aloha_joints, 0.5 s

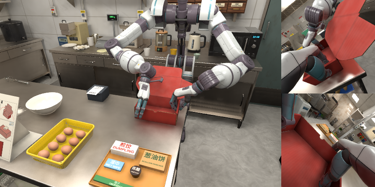R joints 77 36 -78 97 18 -67 56, 797 -103 846, 19 -19 -96, 97 19 15, 109, tips 23 -6 154, 30 124 155, 6 122 155. L joints 62 34 -44 85 87 -74 -59, 717 114 859, 0 -10 -99, -3 99 -10, 3, tips 22 -49 152, 29 -72 156, 5 -72 155. Torso joints 504. Base. Camera 1638 207 1464, -82 -30 -49, -33 94 -2
[1.087, 0.598, -0.774, 1.476, 1.522, -1.299, -1.027, 0.03, 0.022, -0.049, 0.152, 0.029, -0.072, 0.156, 0.005, -0.072, 0.155, 1.337, 0.630, -1.356, 1.697, 0.314, -1.163, 0.983, 0.92, 0.023, -0.006, 0.154, 0.030, 0.124, 0.155, 0.006, 0.122, 0.155, 0.504, 0.000, 0.000, 0.000]

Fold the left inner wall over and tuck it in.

[1.088, 0.605, -0.775, 1.474, 1.516, -1.303, -1.028, 0.00, 0.025, -0.073, 0.141, 0.029, -0.048, 0.147, 0.006, -0.060, 0.150, 1.247, 0.704, -1.322, 1.782, 0.066, -1.028, 1.104, 0.78, 0.021, -0.003, 0.155, 0.030, 0.120, 0.156, 0.006, 0.121, 0.155, 0.504, 0.000, 0.000, 0.000]
